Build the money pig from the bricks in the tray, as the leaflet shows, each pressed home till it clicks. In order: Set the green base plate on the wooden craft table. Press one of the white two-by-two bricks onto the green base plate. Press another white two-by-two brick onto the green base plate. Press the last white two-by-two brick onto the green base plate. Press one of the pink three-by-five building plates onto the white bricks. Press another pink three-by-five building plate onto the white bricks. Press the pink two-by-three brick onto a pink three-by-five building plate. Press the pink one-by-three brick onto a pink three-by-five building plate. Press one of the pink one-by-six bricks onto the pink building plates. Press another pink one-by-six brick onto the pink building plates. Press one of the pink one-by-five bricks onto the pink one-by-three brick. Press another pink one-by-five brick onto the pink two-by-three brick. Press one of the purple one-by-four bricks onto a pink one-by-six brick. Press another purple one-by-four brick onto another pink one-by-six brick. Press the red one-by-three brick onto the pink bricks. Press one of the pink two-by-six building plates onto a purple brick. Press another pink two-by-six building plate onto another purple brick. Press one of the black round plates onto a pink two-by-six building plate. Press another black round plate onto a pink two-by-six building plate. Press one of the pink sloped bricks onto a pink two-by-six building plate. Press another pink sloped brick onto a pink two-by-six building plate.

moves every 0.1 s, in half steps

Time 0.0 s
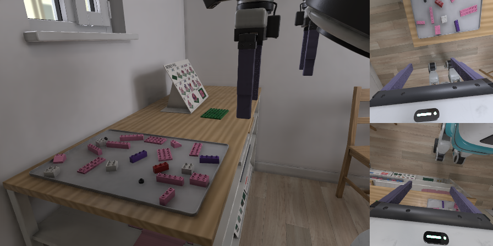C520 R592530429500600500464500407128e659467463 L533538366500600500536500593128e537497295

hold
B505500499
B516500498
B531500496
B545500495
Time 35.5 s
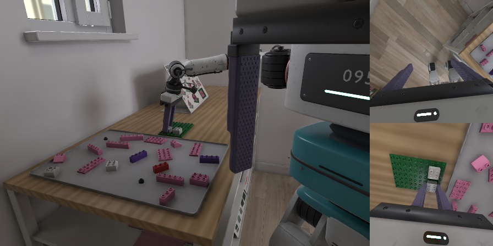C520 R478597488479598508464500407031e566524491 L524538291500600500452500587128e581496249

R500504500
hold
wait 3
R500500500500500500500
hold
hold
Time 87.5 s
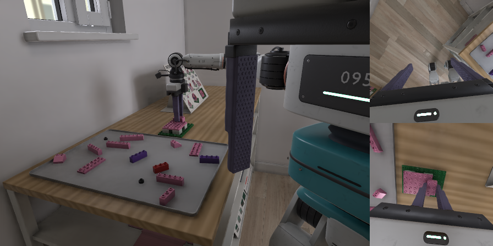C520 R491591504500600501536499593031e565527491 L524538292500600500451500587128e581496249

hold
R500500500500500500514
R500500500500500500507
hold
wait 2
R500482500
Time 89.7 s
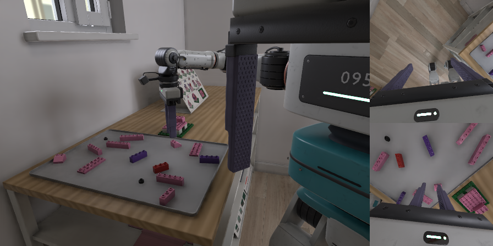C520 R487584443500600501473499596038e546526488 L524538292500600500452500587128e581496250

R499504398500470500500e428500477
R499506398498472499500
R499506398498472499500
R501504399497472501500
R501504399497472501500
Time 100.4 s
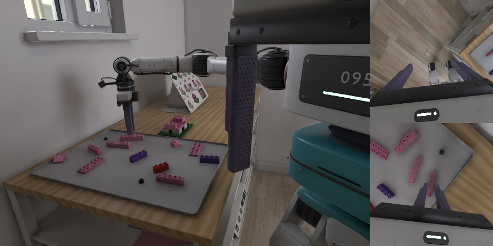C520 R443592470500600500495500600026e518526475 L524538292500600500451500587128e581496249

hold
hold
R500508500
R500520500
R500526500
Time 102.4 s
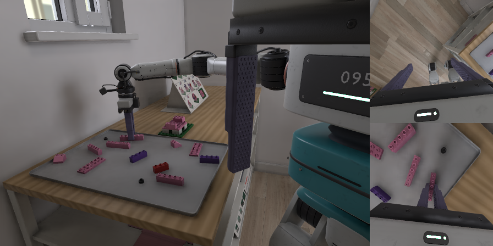C520 R443598469500600500496500600015e518527475 L524538292500600500451500587128e581496249

R502472501500498500500
R513468505500490500500
R526470511500478500500
R541468517500466500500
R556464523500458500500
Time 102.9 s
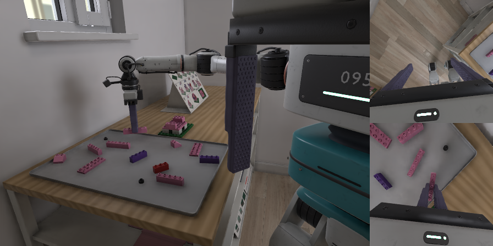C520 R447591471500600500484500599015e524525479 L524538292500600500451500587128e581496249

R567460527499456497500e560496537
R574460531499456497500e563502534
R580470533499456497500e571504532
R585482533499456497500e578504529
R585494533499456497500e581504524
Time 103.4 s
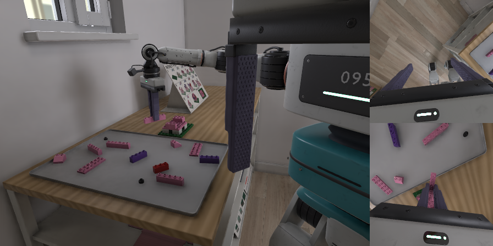C520 R470581480499600501441499581015e544525488 L524538292500600500452500587128e581496250

R584502535499458497500e582504518
R578506533499458497500e577506510
R571508529499456497500e569504508
R559510522498458499500e558502504
R546510517500464500500e548506500
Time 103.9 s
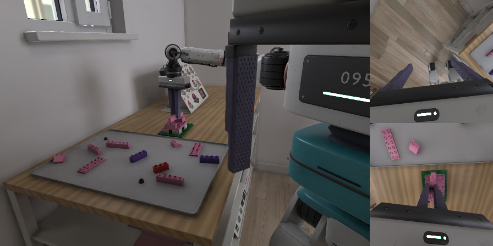C520 R490583488500600500413499550015e565527491 L524538292500600500451500587128e581496250

R531510514501472498500
R518510508501482498500
R508506502500492500500
R502502501500498500500
hold
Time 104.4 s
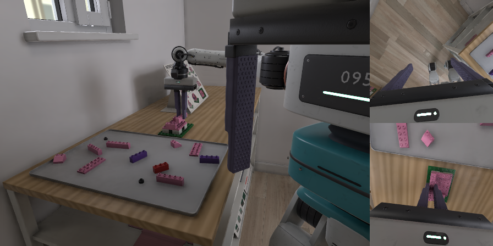C520 R495584490500600501407499536015e569527490 L524538292500600500451500587128e581496249

hold
R500508500
R497518501
R497522501
R497522501500498500500
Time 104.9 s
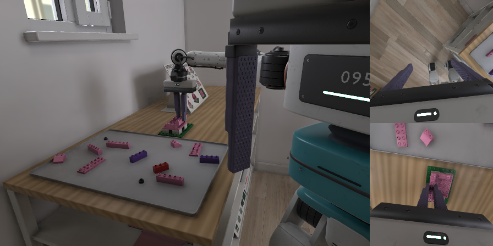C520 R494588490500600501407500536015e569527490 L524538292500600500451500587128e581496249

R499516502
R500512500
R500520500
R500528500
R500528500
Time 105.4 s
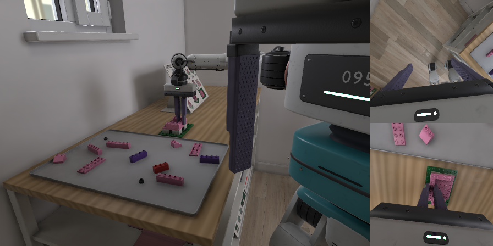C520 R494591490499600501407499536015e569527490 L524538291500600500452500587128e581496249

R500522500
R500514500498500499500e500508500
R500506500e500508500
R500504500e500504500
hold
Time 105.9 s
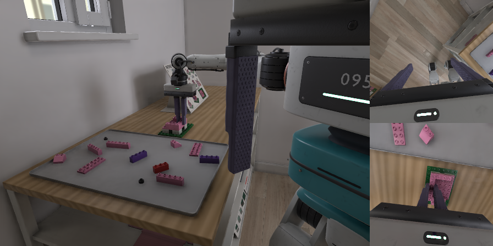C520 R494591490500600501407499536015e569528490 L524538292500600500451500587128e581497250

hold
R500500500500500500500
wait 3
R500500500500500500514
R500500500500500500511
hold
hold
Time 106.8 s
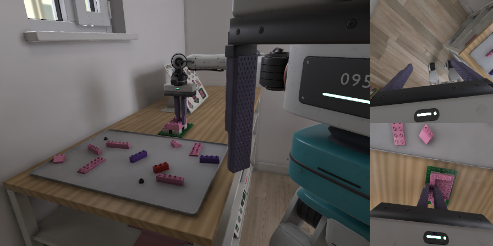C520 R494591490500600501407499536015e569528490 L524538292500600500451500587128e581497250

hold
hold
hold
R500484500
R500462500
R488460493500510500500
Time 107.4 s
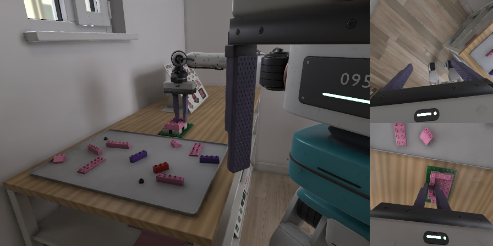C520 R494587490500600501407499536026e569527490 L524538292500600500451500587128e581497250

R475472483498524499500
R458484473498534499500e453500501
R442488464500542500500e439502497
R428492456502548501500e425500494
R421496449502550501500
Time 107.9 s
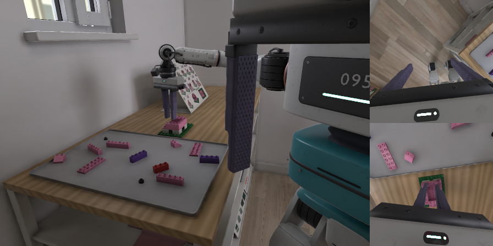C520 R481582482500600500424500565026e555526490 L524538292500600500451500587128e581497250

R417502447500548500500
R417508447499548502500
R419512448499548502500
R419512448502548501500
R417512447502548501500
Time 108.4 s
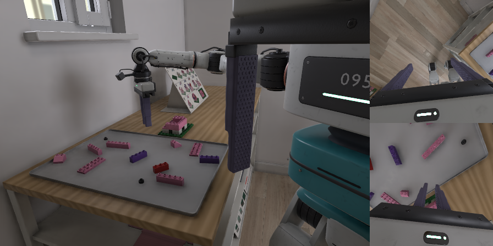C520 R458584468501600500461500592026e531526483 L524538292500600500452500587128e581497250

R416514449501548503500
R425516454501548503500
R434516459501548503500
R444516465501544503500
R453516473501540503500
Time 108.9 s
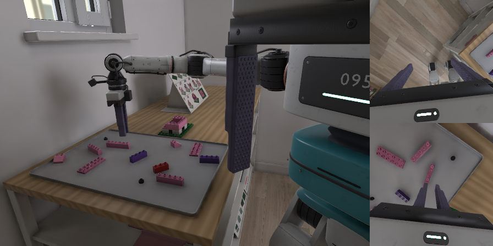C520 R440588456501600500502500600026e512527469 L524538292500600500451500587128e581497250

R469516482501532503500
R483516490500522500500
R493510496500512500500e494496494
R497504498
hold
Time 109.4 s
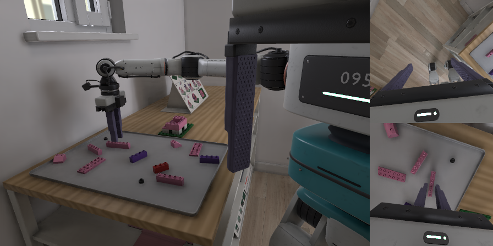C520 R434591453500600500524500597026e507527465 L524538292500600500452500587128e581496250

hold
R500512500
R500522500
R500526500
R500524500
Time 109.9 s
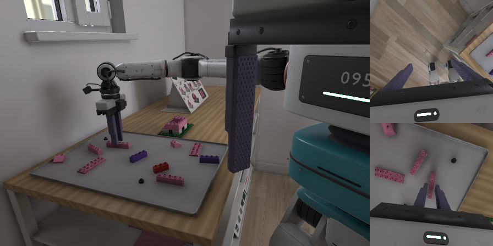C520 R433595453500600500524500597026e508528465 L524538292500600500451500587128e581496250

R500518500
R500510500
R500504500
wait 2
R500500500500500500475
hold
